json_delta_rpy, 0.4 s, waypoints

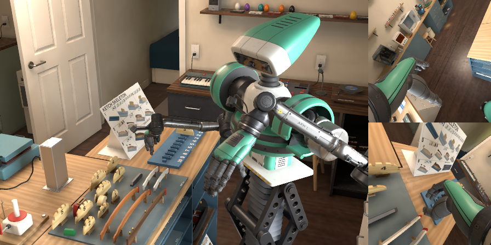R 245 -542 119, -2 -2 -100, -15 -99 3, 28, tips 15 25 124, 24 68 125, 6 69 125, -10 40 66, -22 39 60. L 370 335 486, -1 0 -100, -99 -16 1, 96, tips 15 12 123, 21 -106 124, 4 -106 125, -12 -107 122, -28 -104 102. Base. Camera 864 1127 1074, -39 -82 -42, -90 43 -1

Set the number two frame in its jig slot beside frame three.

{"right": {"position": {"x": 116.9, "y": 97.4, "z": -2.9}, "rotation": {"roll": 0.6, "pitch": -0.5, "yaw": 16.3}, "grip": 0.30, "thumb": {"thumb_x": 0.0, "thumb_y": 0.1, "thumb_z": 0.5}, "index": {"index_x": 0.0, "index_y": 0.1, "index_z": 0.0}, "middle": {"middle_x": 0.0, "middle_y": 0.2, "middle_z": 0.1}, "ring": {"ring_x": 0.0, "ring_y": 0.1, "ring_z": 0.1}, "little": {"little_x": 0.5, "little_y": -0.3, "little_z": -0.7}}, "left": {"position": {"x": 0.4, "y": 0.0, "z": -0.2}}, "base": {"forward": 0.0, "left": 0.1, "turn_left": 0.0}}
